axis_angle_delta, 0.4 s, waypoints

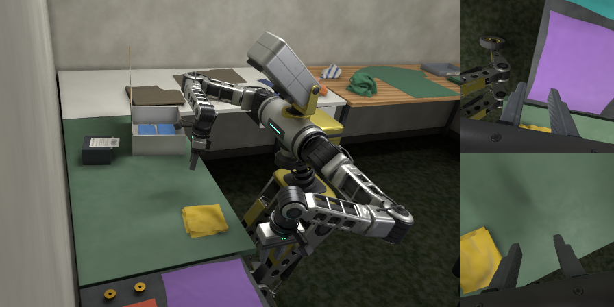R 367 -116 128, 14 -4 -99, -31 -95 0, 44. L 329 423 164, 0 -17 -99, 100 -1 0, 31. Base. Camera 790 1038 895, -38 -78 -50, -92 38 11

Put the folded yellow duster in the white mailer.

right position: -0.1 11.9 -5.0; rotation: -0.04 -0.09 0.99 14.4; gripper: 4.1
left position: 0.0 0.0 0.0; rotation: -1.00 -0.09 0.04 0.1
base: 0.0 0.0 0.0
